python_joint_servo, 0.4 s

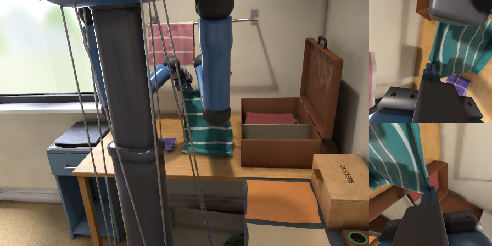R joints -27 0 118 -25 -80 -74, 533 -89 1070, 70 -11 -71, 72 15 68, 3. L joints -29 -5 123 -18 -77 -55, 501 54 1069, 70 -5 -71, -71 -16 -68, 2. Torso joints 811. Base. Camera -895 -507 1516, 85 37 -38, 37 -93 -8
right.servo_j([-0.468, -0.004, 2.063, -0.432, -1.396, -1.285])
right.gripper.move(0.003)
left.servo_j([-0.514, -0.082, 2.148, -0.311, -1.349, -0.960])
left.gripper.move(0.002)
torso.move(0.811)
base.move(0.000, 0.000, 0.000)

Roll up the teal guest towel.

right.servo_j([-0.467, 0.021, 2.102, -0.468, -1.349, -1.279])
right.gripper.move(0.004)
left.servo_j([-0.515, -0.047, 2.187, -0.372, -1.336, -0.993])
left.gripper.move(0.005)
